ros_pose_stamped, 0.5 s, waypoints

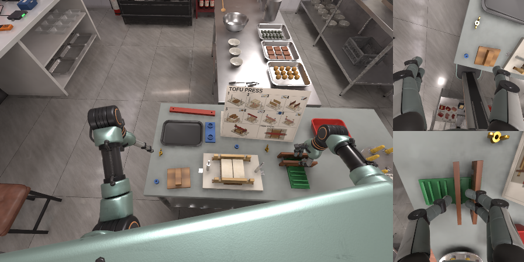R 357 -567 905, 0 0 -100, 98 -20 0, 24, tips 0 -21 145, 12 20 147, -12 20 146. L 448 194 1056, 0 0 -100, 0 -100 0, 126, tips 0 75 145, 12 -74 147, -12 -74 147. Base. Camera 121 -14 1689, 52 -9 -85, -17 -99 0
right_pose: {position: {x: 0.3570, y: -0.5671, z: 0.9049}, orientation: {x: 0.776, y: 0.631, z: 0.000, w: 0.001}}
right_gripper: {position: 0.0240}
right_thumb: {thumb_x: 0.0000, thumb_y: -0.0210, thumb_z: 0.1454}
right_index: {index_x: 0.0115, index_y: 0.0202, index_z: 0.1466}
right_middle: {middle_x: -0.0115, middle_y: 0.0201, middle_z: 0.1464}
left_pose: {position: {x: 0.4483, y: 0.1936, z: 1.0561}, orientation: {x: -1.000, y: 0.000, z: 0.001, w: 0.001}}
left_gripper: {position: 0.1261}
left_thumb: {thumb_x: 0.0000, thumb_y: 0.0751, thumb_z: 0.1454}
left_index: {index_x: 0.0115, index_y: -0.0741, index_z: 0.1465}
left_middle: {middle_x: -0.0115, middle_y: -0.0741, middle_z: 0.1465}
base: {forward: 0.0000, left: 0.0000, turn_left: 0.000}

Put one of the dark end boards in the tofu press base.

right_pose: {position: {x: 0.3566, y: -0.5664, z: 0.8657}, orientation: {x: 0.776, y: 0.631, z: 0.000, w: 0.001}}
right_gripper: {position: 0.0206}
right_thumb: {thumb_x: 0.0000, thumb_y: -0.0198, thumb_z: 0.1460}
right_index: {index_x: 0.0115, index_y: 0.0186, index_z: 0.1472}
right_middle: {middle_x: -0.0115, middle_y: 0.0189, middle_z: 0.1469}
left_pose: {position: {x: 0.4482, y: 0.1938, z: 1.0561}, orientation: {x: -1.000, y: 0.000, z: 0.001, w: 0.000}}
base: {forward: 0.0000, left: -0.0001, turn_left: 0.001}
